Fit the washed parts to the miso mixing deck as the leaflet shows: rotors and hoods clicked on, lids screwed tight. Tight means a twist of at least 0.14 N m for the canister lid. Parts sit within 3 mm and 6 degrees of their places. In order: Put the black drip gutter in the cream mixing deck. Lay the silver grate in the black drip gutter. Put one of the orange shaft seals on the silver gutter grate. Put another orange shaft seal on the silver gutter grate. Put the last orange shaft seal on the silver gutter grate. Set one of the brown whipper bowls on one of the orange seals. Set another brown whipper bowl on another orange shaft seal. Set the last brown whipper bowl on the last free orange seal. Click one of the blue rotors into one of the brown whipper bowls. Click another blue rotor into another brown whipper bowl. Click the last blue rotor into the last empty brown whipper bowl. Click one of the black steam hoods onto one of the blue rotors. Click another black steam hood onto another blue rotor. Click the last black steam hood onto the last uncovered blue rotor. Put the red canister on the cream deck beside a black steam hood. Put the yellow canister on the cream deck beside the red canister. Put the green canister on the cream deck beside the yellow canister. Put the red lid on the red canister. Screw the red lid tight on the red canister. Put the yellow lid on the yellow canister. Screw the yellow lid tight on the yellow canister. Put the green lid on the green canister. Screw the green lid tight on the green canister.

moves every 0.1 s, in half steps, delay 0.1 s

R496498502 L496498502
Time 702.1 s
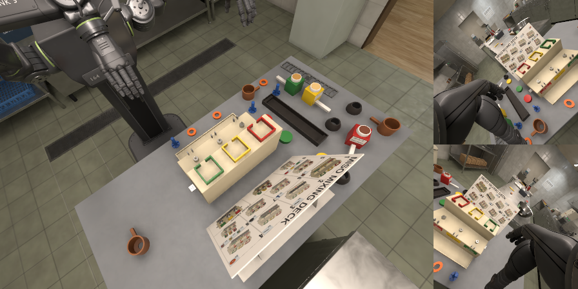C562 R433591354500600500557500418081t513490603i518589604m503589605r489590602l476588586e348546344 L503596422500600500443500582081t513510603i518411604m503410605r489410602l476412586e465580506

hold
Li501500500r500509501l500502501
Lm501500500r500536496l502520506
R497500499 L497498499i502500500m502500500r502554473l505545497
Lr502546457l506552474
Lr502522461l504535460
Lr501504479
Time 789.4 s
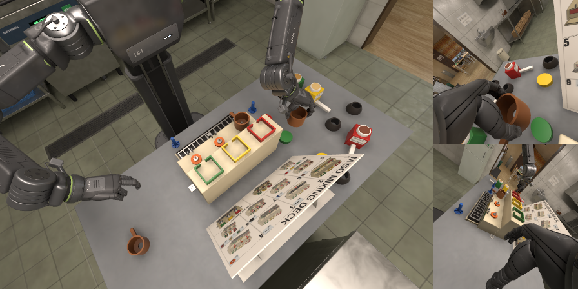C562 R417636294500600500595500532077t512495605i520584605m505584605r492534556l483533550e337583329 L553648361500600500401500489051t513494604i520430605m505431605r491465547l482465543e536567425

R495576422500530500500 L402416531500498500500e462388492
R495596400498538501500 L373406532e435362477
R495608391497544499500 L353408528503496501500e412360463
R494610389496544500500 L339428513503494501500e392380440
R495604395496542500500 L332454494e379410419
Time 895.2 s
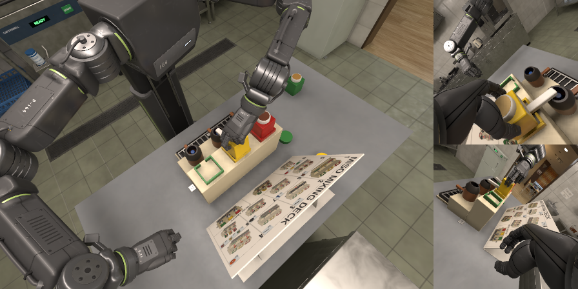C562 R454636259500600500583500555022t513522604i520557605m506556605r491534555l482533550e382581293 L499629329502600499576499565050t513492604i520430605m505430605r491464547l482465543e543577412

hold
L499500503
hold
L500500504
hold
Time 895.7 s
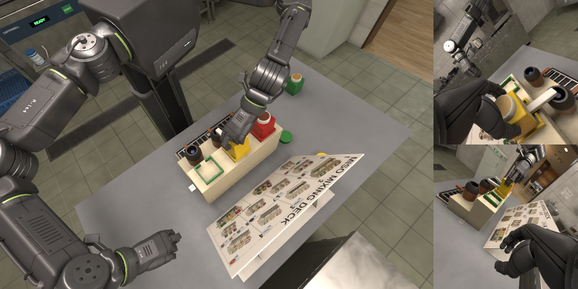C562 R454636259500600500583500555022t513522604i520557605m506556605r491534555l482533550e382581293 L499629329502600499576499565050t513492604i520430605m505430605r491464547l482465543e543577412

hold
hold
L503498501
L504496500
hold
L499498503
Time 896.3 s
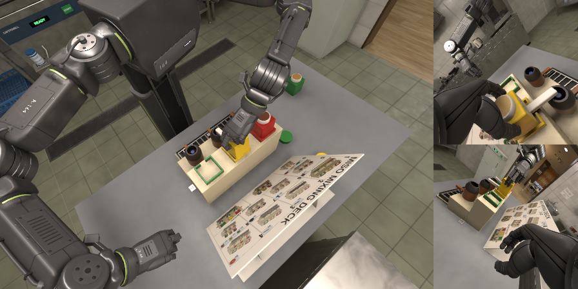C562 R454636259500600500583500555022t513522604i520557605m506556605r491534555l482533550e382581293 L499629329502600499576499565050t513492604i520430605m505429605r491464547l482465543e543577412

hold
L496502506
hold
L499502503
L500500500
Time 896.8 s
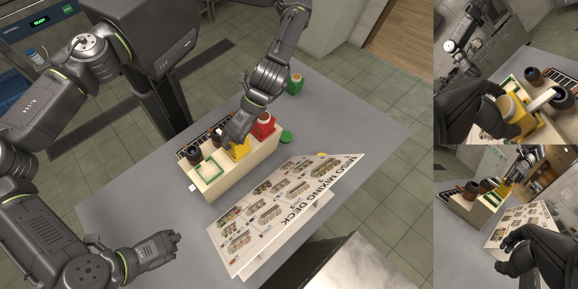C562 R454636259500600500583500555022t513522604i520557605m506556605r491534555l482533550e382581293 L499629329502600499576499565050t513492604i520430605m505430605r491464547l482465543e543577412

L502498499
L501496497
L498496501
L495496503
L496496504
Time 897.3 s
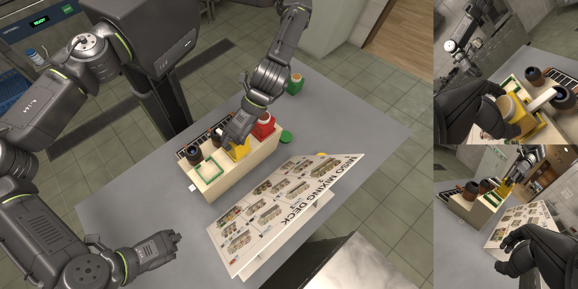C562 R454636259500600500583500555022t513522604i520557605m506556605r491534555l482533550e382581293 L499629328502600499576499565050t513492604i520430605m505430605r491464547l482465543e543577411

L496494506
L497494508
L496496506
L498498505
L497500504
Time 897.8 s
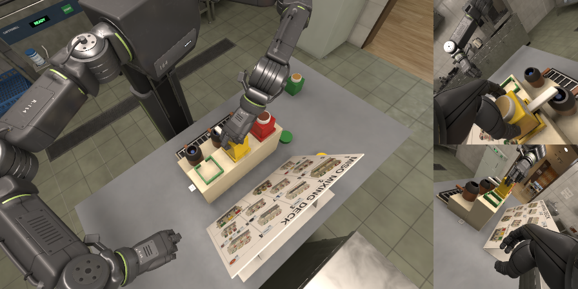C562 R454636259500600500583500555022t513522604i520557605m506556605r491534555l482533550e381581293 L499629329502600499576499565050t512492604i520430605m505430605r491464547l482465543e543577412

L499502503
L499502503
L499502503
L499502503
L499502503
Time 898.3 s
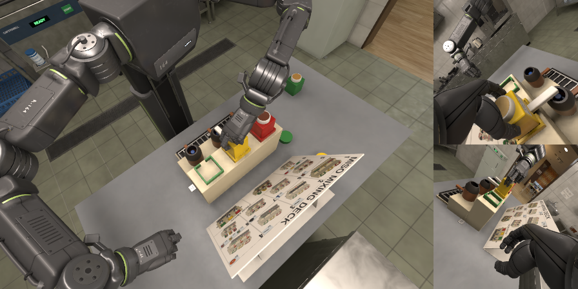C562 R454636259500600500583500555022t513522604i520557605m506556605r491534555l482533550e381581293 L499630329502600499576499565050t512492604i520430605m505429605r491464547l482465543e543577412

hold
L500500504
L500502504500500500500
L499502503502500499500
L499502503
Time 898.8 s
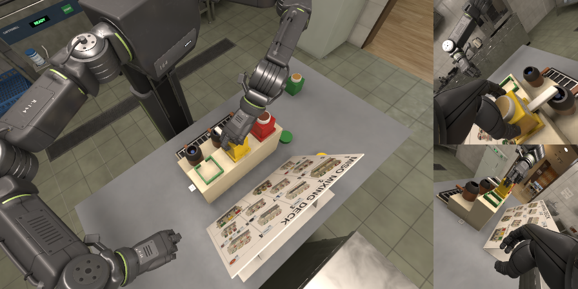C562 R454636259500600500583500555022t513522604i520557605m506556605r491534555l482533550e381581293 L499630329502600499576499565050t512492604i520430605m505429605r491464547l482465543e543578412

L499502503503502501500
hold
L499502503
L499502503503500501500
hold
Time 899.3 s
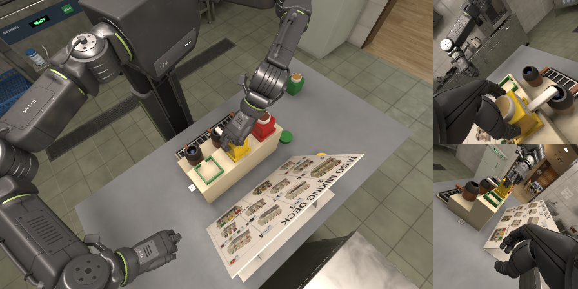C562 R454636259500600500583500555022t513522604i520557605m506556605r491534555l482533550e381581293 L499631329501600501577498564050t512492604i520430605m505429605r491464547l482465543e543579411

L499502503
L499502503501500502500
hold
L500502504
hold
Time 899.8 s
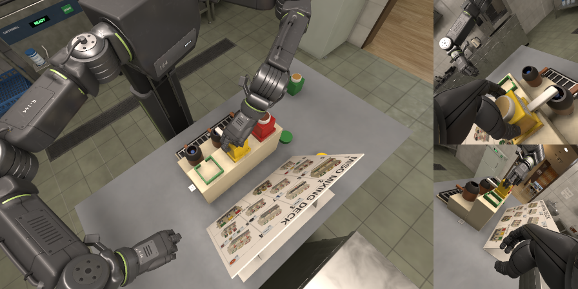C562 R454636259500600500583500555022t513522604i520557605m506556605r491534555l482533550e381581293 L499632329500600502577498564050t512492604i520430605m505429605r491464547l482465543e542579411

L500502504503500501500
L497504504
L499502503501500502500
hold
L500500504499502503500
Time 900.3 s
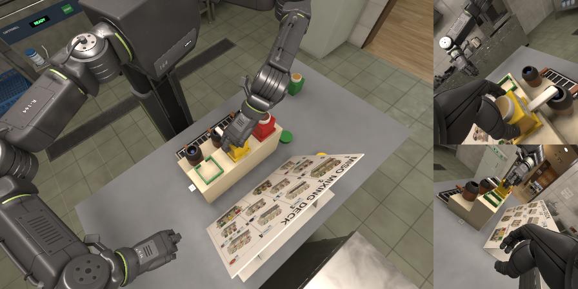C562 R454636259500600500583500555022t513522604i520557605m506556605r491534555l482533550e381581293 L499632329499600503577499564050t511492604i520430605m505429605r491464547l482465543e542580410

L498500505500502504500
L499498503500500500500
hold
hold
hold
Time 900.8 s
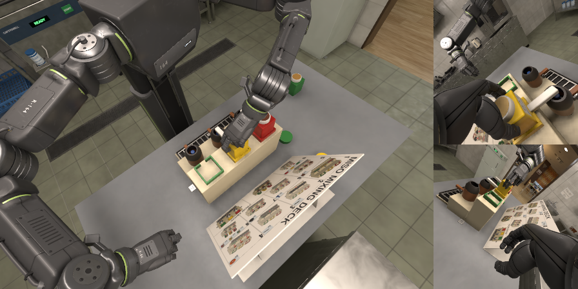C562 R454636259500600500583500555022t513522604i520557605m506556605r491534555l482533550e381581293 L499632329499600503577499564050t512492604i520430605m505429605r491464547l482465543e542581411

hold
Lt504470494i499515498m500515497r500499500
Lt502485499i500507500m500507499
Lt499500500i500499500m500500501r500501500
L499496503t500501500m500499500r500501500
Lt500501500i500498500m500498500
Lt500501500i500498500m500498500
L500498504t500503500i500497500m500497500
Lt501509500i500492500m500492500r500501502l500501503
Lt501506500i500494500m500495500r500501505
Lt501503500i500497500m500497499r500501504l501502503
L499488503t500503500i500496500m500496499l501501504
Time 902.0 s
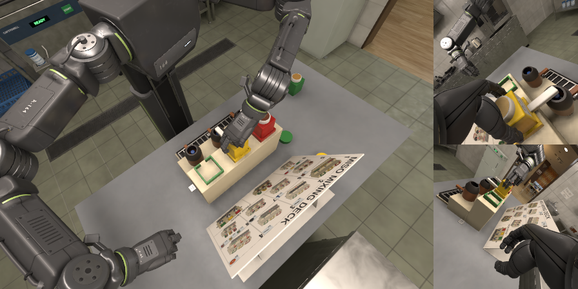C562 R454636259500600500583500555022t513522604i520557605m506556605r491534555l482533550e381581293 L499632329499600503577499564065t512500605i520422606m505423606r491466548l482466544e542580411

L499470503t500503500r500500502
L499444503l500500503
L500416504r500500502
L507408514r500500502e504452513
L521420534
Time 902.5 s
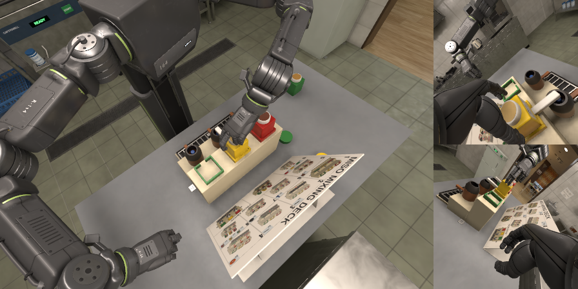C562 R454636259500600500583500555022t513522604i520557605m506556605r491534555l482533550e381581293 L499625329499600503577499564075t512505604i520417606m505418605r492466553l482467549e543577411

L544448565r500500502
L570476599
L589496625e545510630
L599510641500502500500e538518644
L602520646500502500500e527518652
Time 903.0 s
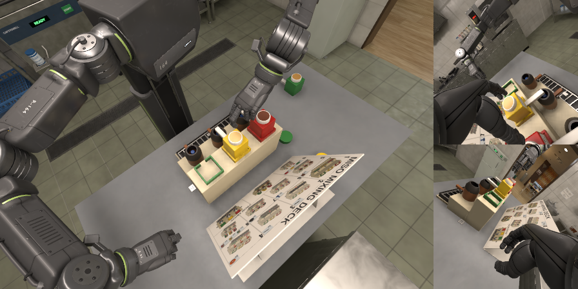C562 R454636259500600500583500555022t513522604i520557605m506556605r491534555l482533550e382581293 L509614342499600502577500564075t512505604i520417606m505417605r492466556l482467550e549573426

L602528646500502500500e514526654
L601538644e502528647
L601546644e490530641
L598556643502502499500e479530633
L597564641e472528623
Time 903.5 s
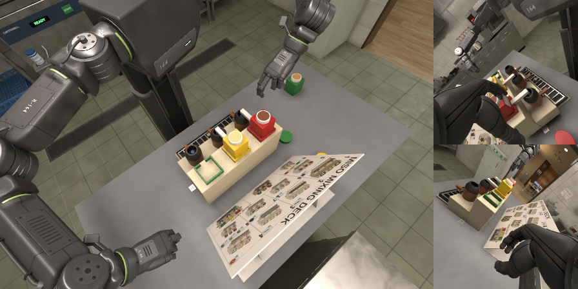C562 R454636259500600500583500555022t513522604i520557605m506556605r491534555l482533550e382581293 L530620371499600501577500563075t512505604i520417606m505417605r492466556l482467550e551577458

L596574638e467530608
L594584634500500500500e466524593
L591592629
L588600626499500498500
L585602621501502497500
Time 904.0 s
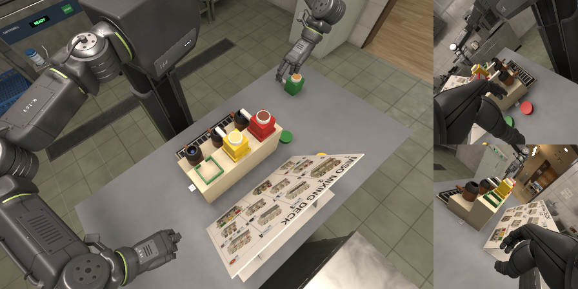C562 R454636259500600500583500555022t513522604i520557605m506556605r491534555l482533550e382581293 L549635398499600500578501563075t512505604i520417606m505418605r492466556l482467550e545583480

L579606617
L568596600
L549576576
L531552549501500497500
L515528526
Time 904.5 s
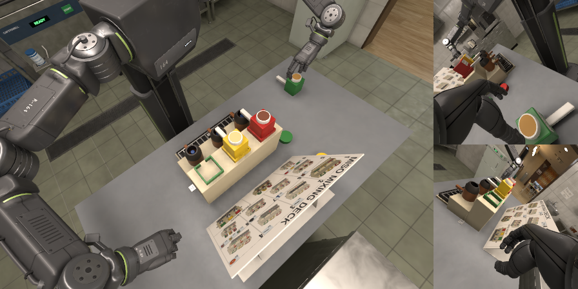C562 R454636259500600500583500555022t513522604i520557605m506556605r491534555l482533550e382581293 L565655420499600499578501562075t512505604i520417606m505418605r492466556l482467550e541588486

hold
hold
L499500503
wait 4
L498500501
hold
hold
L499514498t500495500i500504500m500506500
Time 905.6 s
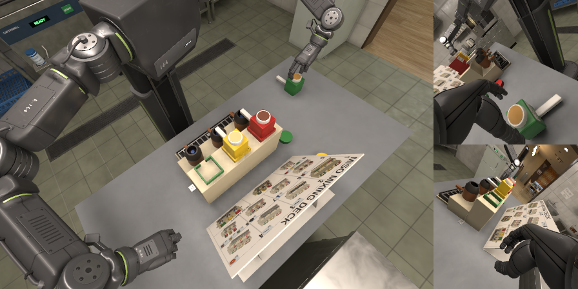C562 R454636259500600500583500555022t513522604i520557605m506556605r491534555l482533550e382581293 L567658423500600500578500563075t512505604i520417606m505417605r492466556l482467550e541589487

L499530498
L498550496i500504500
L499560498t500496500i500504500m500505501e512516474
L500556500500500500500t500495500i500504500m500505500e507518479
L500544500i500504500m500505500e506514481
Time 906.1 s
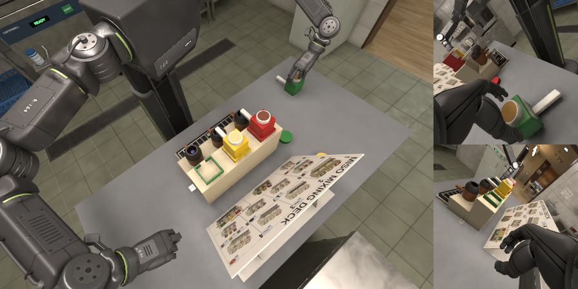C562 R454636259500600500583500555022t513522604i520557605m506556605r491534555l482533550e382581293 L567667422500600500578500562062t512499605i520423606m505425605r492466556l482467550e542591484

L498526501t500496500i500504500m500505500
Lt500496500i500504500m501505500
Lt500496500i500504500m501500500
Lt500501500i500504500
Li500504500m500499500
Lt501493500i500502500m500504500
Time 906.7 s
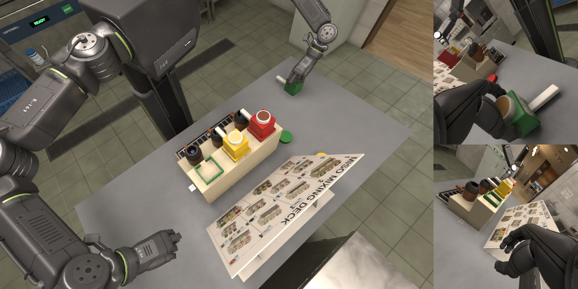C562 R454636259500600500583500555022t513522604i520557605m506556605r491534555l482533550e382581293 L567671422500600500578500563055t512496605i520429606m506428605r492466556l482467550e543593482

Lt501480498i499507499m499510498r500500498l500500498
Lt502469495i499513499m499515497l501500498
L498490501t502469494i499515498m499515496r500500497
L496476500t502468494i499517498m500517497l501499498
L488456495m500517496r500500498
L472440485r500500498l500500498
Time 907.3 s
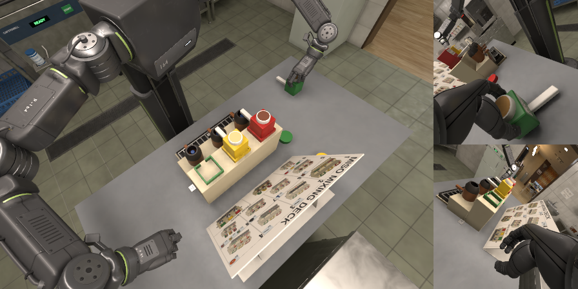C562 R454636259500600500583500555022t513522604i520557605m506556605r491534555l482533550e382581293 L567670422500600500578500563050t512493604i520430605m505430605r492466553l482467548e542593483

L450420471t502468493r500500498l500500498
L428398453
L411384442r500500498l500500498
L402378433
L396380427
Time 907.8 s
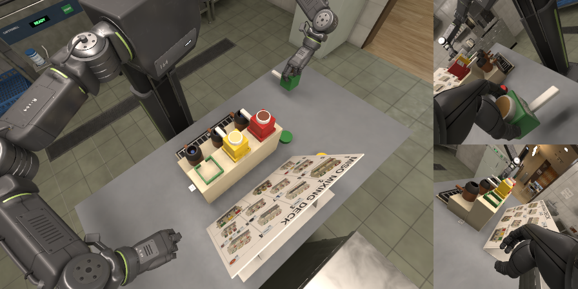C562 R454636259500600500583500555022t513522604i520557605m506556605r491534555l482533550e382581293 L557653415501600500578500563050t512493605i520431605m505430605r492466550l482466545e540587488

L395382420r500499498l500499499e516468479
L393388415
L393392410
L392398404
L391406398499498503500
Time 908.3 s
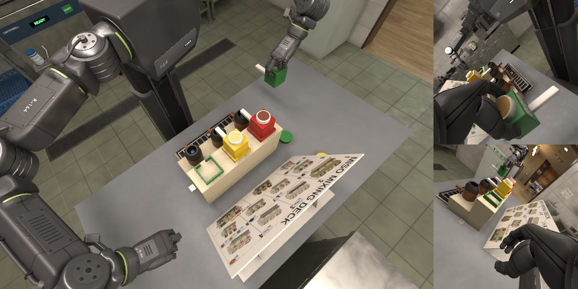C562 R454636259500600500583500555022t513522604i520557605m506556605r491534555l482533550e382581293 L536630398501600500578499563050t512493605i520431605m505430605r492466548l482466543e543581483

L390414392e539462385
L392422386
L393430379498500501500
L394440372
L395450367e498454335
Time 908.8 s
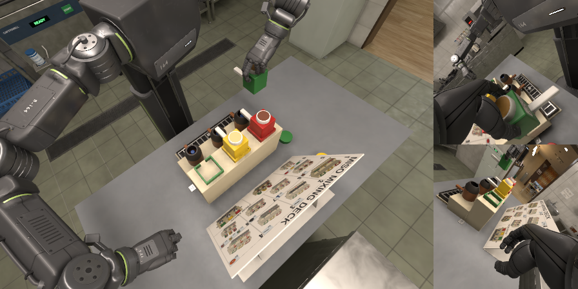C562 R454636259500600500583500555022t513522604i520557605m506556605r491534555l482533550e382582293 L516614378500600501578499563050t512493605i520431605m505430605r492465548l482466543e551574460

L400462362e482460330
L402472357e467468331
L406482352e453480334
L412494350e438488339
L419504346496498500500e425500345
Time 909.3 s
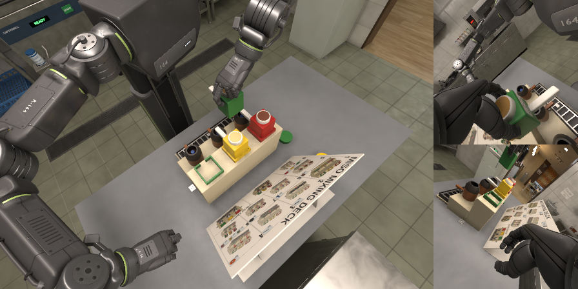C562 R454636259500600500583500555022t513522604i520557605m506556605r491534555l482533550e382581293 L496606350500600501578499563050t512493605i520431605m506430605r492465548l482466543e547566425

L426516351e415508357
L435528360e412522372
L448544387e421530401
L466558423
L481568458
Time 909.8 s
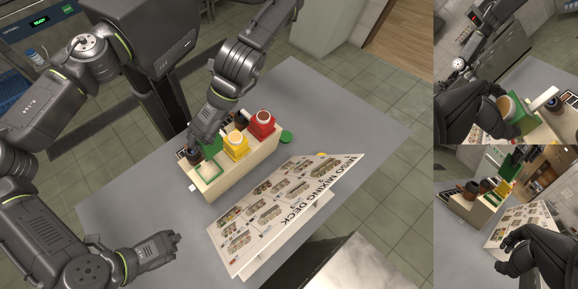C562 R454636259500600500583500555022t513522604i520557605m506556605r491534555l482533550e381581293 L480610317500600501578499563050t512493605i520431605m506430605r492465548l482466543e531568397

L492572484
L498566496
L498554501
L498536501
hold
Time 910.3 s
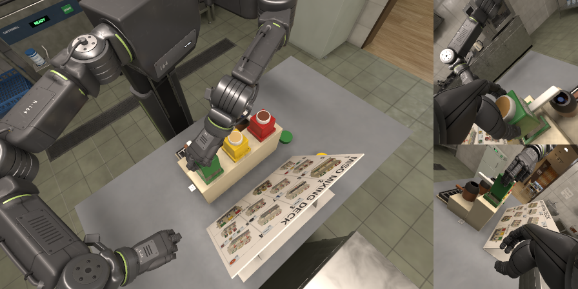C562 R454636259500600500583500555022t513522604i520557605m506556605r491534555l482533550e381582293 L478623311500600499577500563050t512493605i520431605m506430605r492465548l482466543e528576392

L499506503
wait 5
L500496504
hold
hold
L498498505501498502500
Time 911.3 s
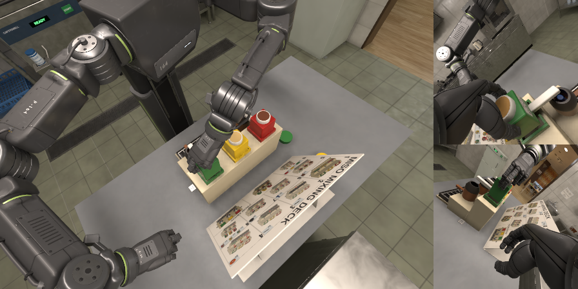C562 R454636259500600500583500555022t513522604i520557605m506556605r491534555l482533550e381582293 L478626311500600499577500564050t512493605i520431605m506430605r492465548l482466543e528578392

L499504507504498504500
L499508507506498504500
L500510504
L497510504
L497512504
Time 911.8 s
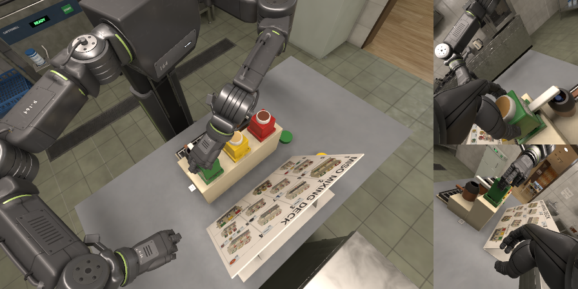C562 R454636259500600500583500555022t513522604i520557605m506556605r491534555l482533550e381582293 L478628311499600502577500564050t512493605i520431605m506430605r492465548l482466543e528579392

L498512505
L500512504t504468493r500499499l500499499e497526499
L500512504e497526499
L500512504e497522499
L500512504e497514499
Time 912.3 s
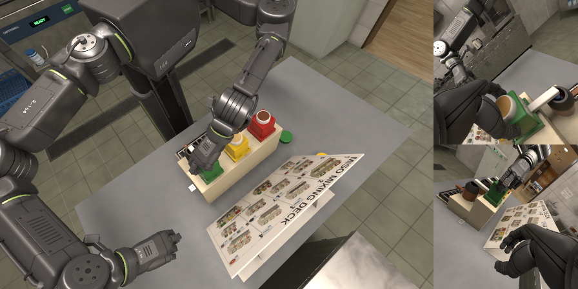C562 R454636259500600500583500555022t513522604i520557605m506556605r491534555l482533550e381581293 L478631311499600502577500564050t512493605i520431605m506430605r492465547l482465543e528582392

L499510503e497506499
hold
L500496504
hold
hold
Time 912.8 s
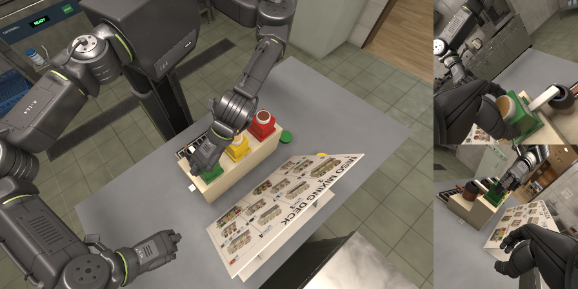C562 R454636259500600500583500555022t513522604i520557605m506556605r491534555l482533550e381582293 L478632311499600502577500564050t512493604i520431605m505430605r492465547l482465542e528583392

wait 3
Lt503471495i499514498m499515497r500499500
Lt501487499i499507500m500507499
Lt500501500i500499500m501500500r500501500
Li500499500m500499500r500501500
Lt500502500i500498500m500499500
Lt500502500i500498500m500498500
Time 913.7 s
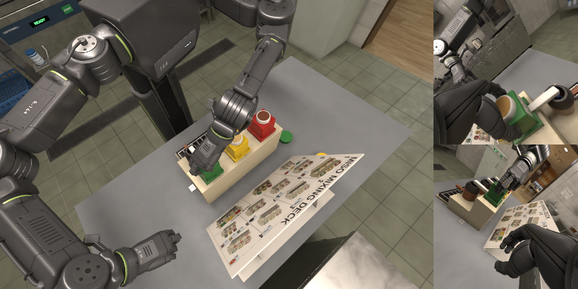C562 R454636259500600500583500555022t513522604i520557605m506556605r491534555l482533550e381582293 L478632311499600502577500564054t512495604i520428606m506428605r492465547l482465542e528583392

Lt500503500i500497500m500497500
Lt501507500i500492500m500491500r500500501l500501503
L499498503t501505500i500494500m500493500r500501505
Lt501502500i500497500m500497500l501502505
L499488503t500503500i500496500m500497500l500501502
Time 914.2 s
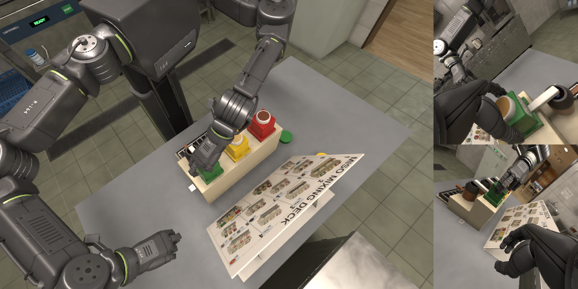C562 R454636259500600500583500555022t513522604i520557605m506556605r491534555l482533550e381582293 L478632311499600502577500564068t513501605i520421606m506420606r492466550l481466545e528583392

L499472503l501502503
L500446504t500502500r500500502
L500418504l501501502
L501408515498496501500
L504410534498488501500r500500502l500500501
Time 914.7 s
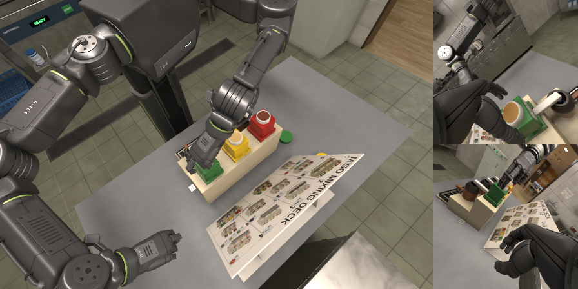C562 R454636259500600500583500555022t513522604i520557605m506556605r491534555l482533550e381582293 L478623311499600502576500564073t513504605i520417606m506418606r492466553l482468549e528580392

L513426567500474500500
L525444604500458500500e568430591
L538462635500444500500l500499501e577422623
L551478656501434502500e571422643
L564496660501428502500
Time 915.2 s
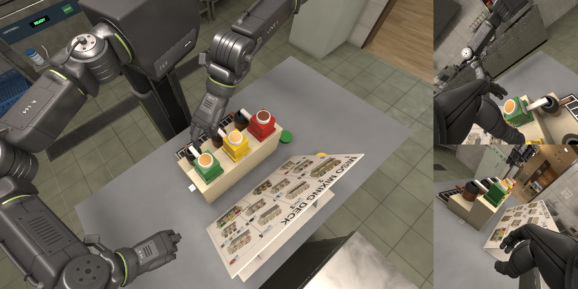C562 R454636259500600500583500555022t513522604i520557605m506556605r491534555l482533550e381581293 L482610328499600500558500582073t513503605i520417606m506418606r492466555l482468550e538567405

L575512655501426502500
L586530645503426501500
L594548634503426501500
L603564621502428499500
L608580609502432499500e516550631
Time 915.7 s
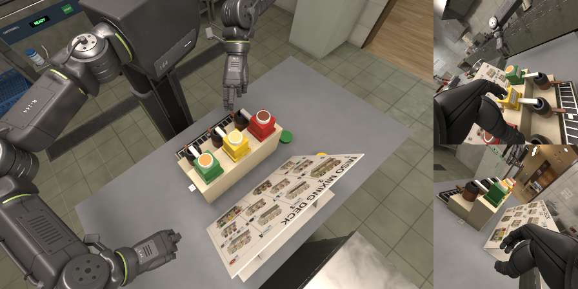C562 R454636259500600500583500555022t513522604i520557605m506556605r491534555l482533550e382582293 L499614358498600499509501600073t513503605i520417606m506418606r492466555l482467550e549560437

L611594597502436499500
L610608586502440499500
L608624573502444499500
L601644564504450498500
L583646550504460498500e491578540
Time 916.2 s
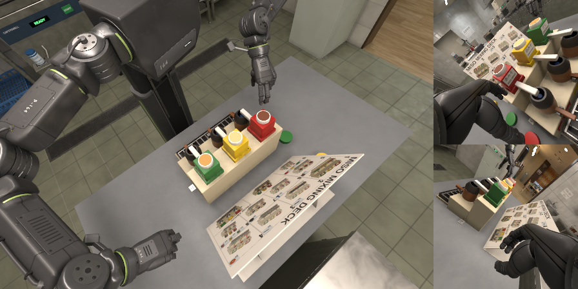C562 R454636259500600500583500555022t513522604i520557605m506556605r491534555l482533550e382582293 L522635376498600499466501594073t513503605i520417606m506418606r492466555l482467550e551573462

L558634536503472496500e494568519
L534614523501484497500e496556504
L515598513e498548492
L505586506e497546486
L500578504
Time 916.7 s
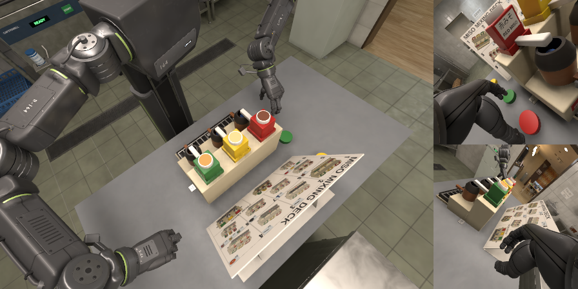C562 R454636259500600500583500555022t513522604i520557605m506556605r491534555l482533550e382581293 L532660381499600500452500587073t513503605i520417606m506418606r492466555l482467550e549587467

L499568503
L499554503
L499536503
hold
hold
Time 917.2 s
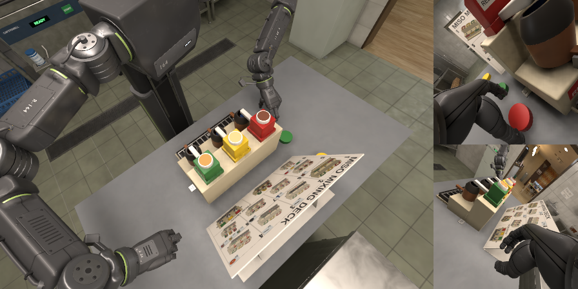C562 R454636259500600500583500555022t513522604i520557605m506556605r491534555l482533550e382581293 L532672381499600500451500587073t513503605i520417606m506418606r492466555l482467550e549595464

L499502503
hold
hold
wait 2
L501510502t500495500i500504500m500504500
L503522501
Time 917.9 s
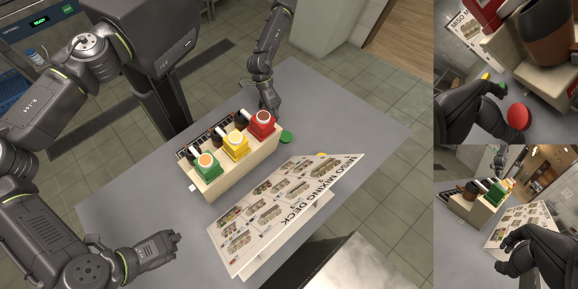C562 R454636259500600500583500555022t513522604i520557605m506556605r491534555l482533550e382581293 L531673381499600500451500587073t513503605i520417606m506418606r492466555l482467550e548596464

L503538501m500504500
L503546501t500496500i500503500m500504500
L501542502499500498500t500496500i500503500m500505500
L501532502t500496500e498514487
L499518503t500496500i500503500m500505500e500506491
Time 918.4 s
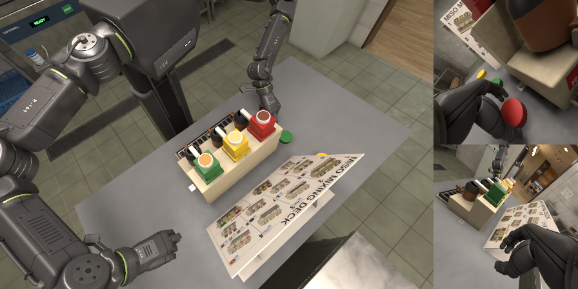C562 R454636259500600500583500555022t513522604i520557605m506556605r491534555l482533550e382581293 L532680381500600500451500587059t513496605i520424606m506425606r492466555l482467550e548600463

Lt500496500i500503500m500505500
L499502503500500500500t500496500i500503500m500505500
Lt500496500i500503500m500505500
Lt500501500i500503500m500500499
Li500503500
Li500504500
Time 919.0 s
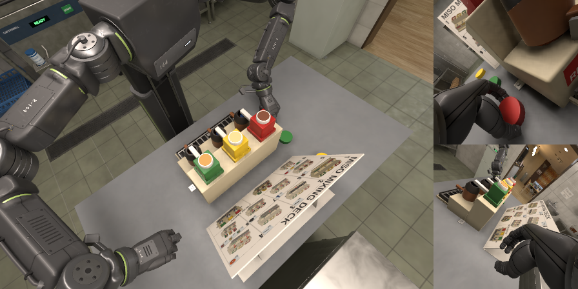C562 R454636259500600500583500555022t513522604i520557605m506556605r491534555l482533550e382581293 L532682381500600500452500587051t513493605i520429606m506430605r492466555l482467550e548601462

hold
L501488502i500504500
L501470502t500499500i500500499
L501440502t500489500i500503500m500505500r500500499l500500499
L498406501500498500500t501479498i499507499m500509499r500500497l500500498
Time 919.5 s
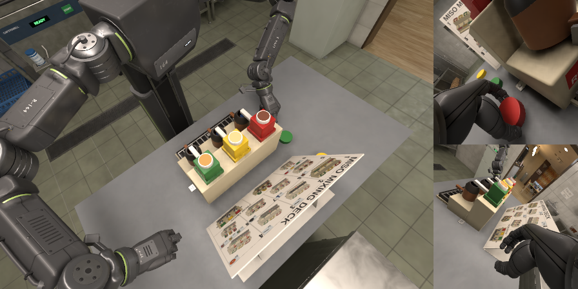C562 R454636259500600500583500555022t513522604i520557605m506556605r491534555l482533550e382581293 L532679381500600500451500587051t513494605i520431605m506430605r492466555l482467550e548600462

L496374493500490500500t502475496i499512499m499511498e512438510
L494350483500480500500i499513498m499511498l501500498e514428493
L488338472500466500500t502476495i499515498m500514497r500500498l501500498e516428465
L484330459501452502500r499500498e519414430
L479330448501438502500m500513497r499500498l500500498e514378388
